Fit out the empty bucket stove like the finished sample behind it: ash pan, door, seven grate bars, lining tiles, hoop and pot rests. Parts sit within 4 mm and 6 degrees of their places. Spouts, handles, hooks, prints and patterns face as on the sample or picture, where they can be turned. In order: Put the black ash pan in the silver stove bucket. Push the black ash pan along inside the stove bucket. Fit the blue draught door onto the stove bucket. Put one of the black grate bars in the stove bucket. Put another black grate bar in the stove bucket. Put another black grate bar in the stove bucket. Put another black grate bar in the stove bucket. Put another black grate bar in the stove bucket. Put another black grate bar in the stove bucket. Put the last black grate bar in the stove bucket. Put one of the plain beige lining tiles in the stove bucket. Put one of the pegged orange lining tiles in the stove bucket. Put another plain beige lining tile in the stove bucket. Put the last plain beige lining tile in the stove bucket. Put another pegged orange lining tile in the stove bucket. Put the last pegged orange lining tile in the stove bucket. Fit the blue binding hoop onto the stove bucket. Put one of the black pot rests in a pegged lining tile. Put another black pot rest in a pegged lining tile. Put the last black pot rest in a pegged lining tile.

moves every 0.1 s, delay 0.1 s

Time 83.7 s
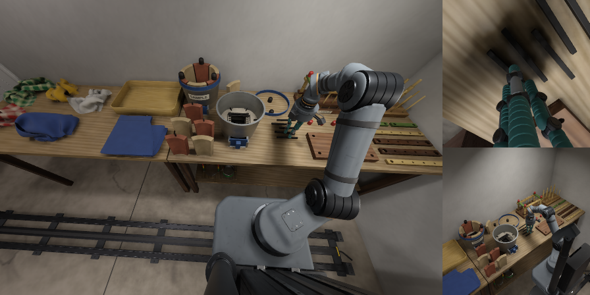C557 R596656378501600500506500600025e588554327

R500517500
R499511500
R499505500
R500502500
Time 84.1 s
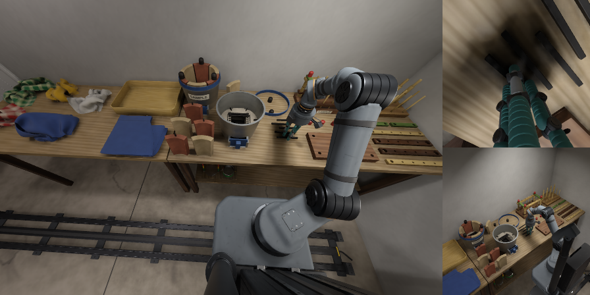C557 R595662378501600500506500600025e588556329

hold
hold
R500500500500500500475
hold
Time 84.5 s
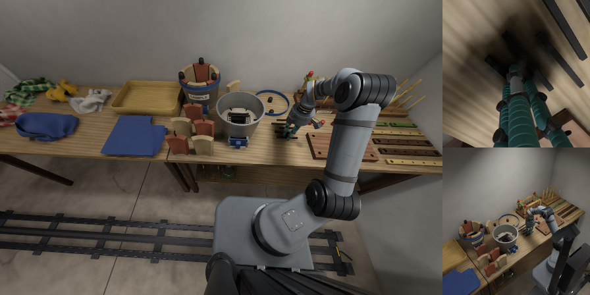C557 R596663378501600500506500600025e588556329

hold
hold
hold
hold
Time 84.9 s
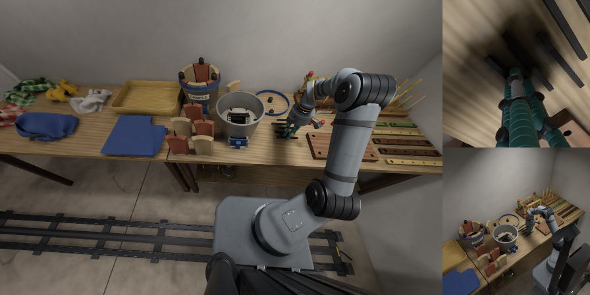C557 R596663378501600500506500600016e588556329

R500499500
R500495500
R500491500
R500486500
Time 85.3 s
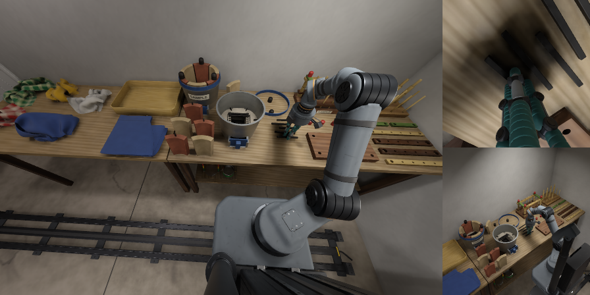C557 R596661377501600500506500600016e588555328

R500484500
R500489500
hold
hold
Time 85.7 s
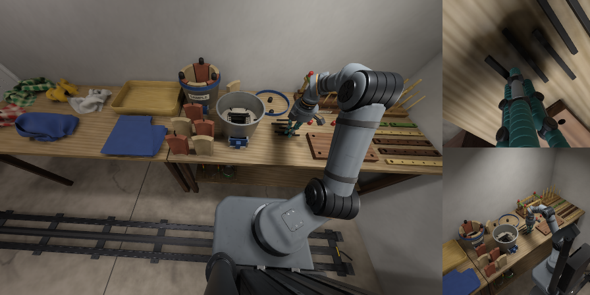C557 R596656378501600500506500600016e588553327

hold
R500493500
R499484500
R497471500
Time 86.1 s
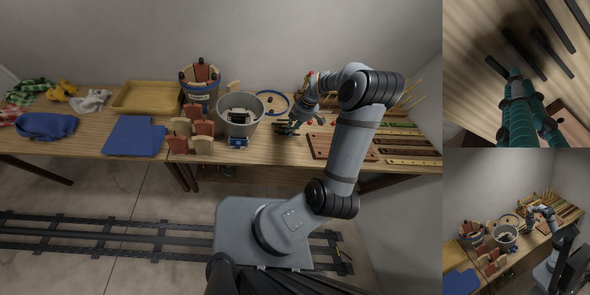C557 R595653378501600500506500600016e587552326

R495460501
R491453503
R486452504501500500500
R478454506
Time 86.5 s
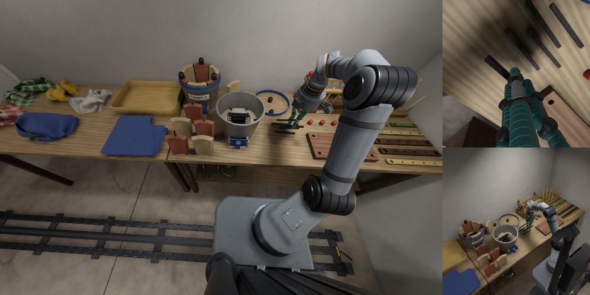C557 R592634379501600502506498600016e584546321

R472457508502500500500
R465463511502500500500
R460469512503500500500
R455477513504500500500
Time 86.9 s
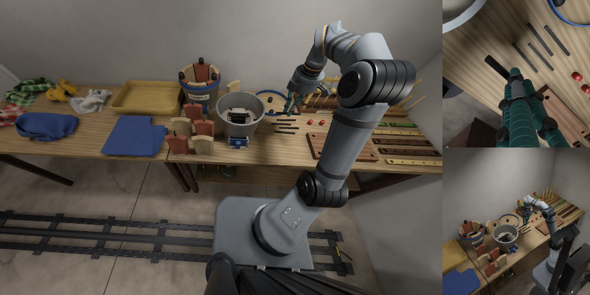C557 R577618383501600505506495600016e576543320

R452483514504500500500
R450488514504500500500
R450492515504500500500
R450496515505500500500e478505509
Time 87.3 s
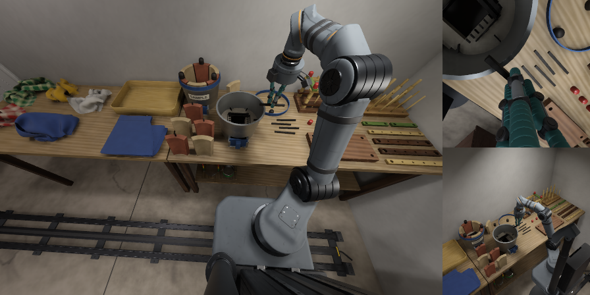C557 R556612389502599511506489599016e566543323

R450502514505500500500
R453511514504500501500
R456521513504500501500
R464533511504499500500
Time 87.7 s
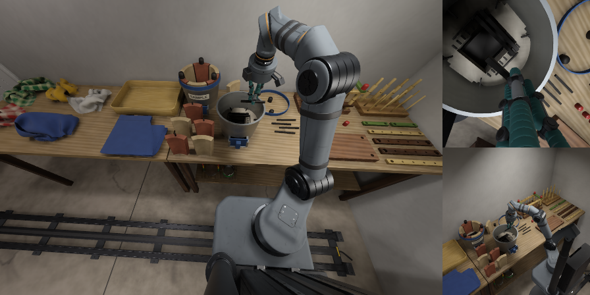C557 R536616395502599517506483598016e556545328

R473541508
R484544505502500501500
R492543503
R497533501
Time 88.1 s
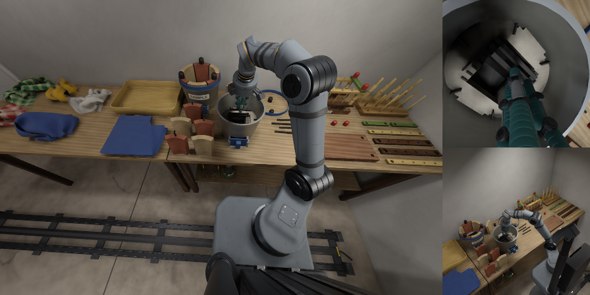C557 R527634398502598520506480598016e551550332

R500521500
R501510500
hold
hold
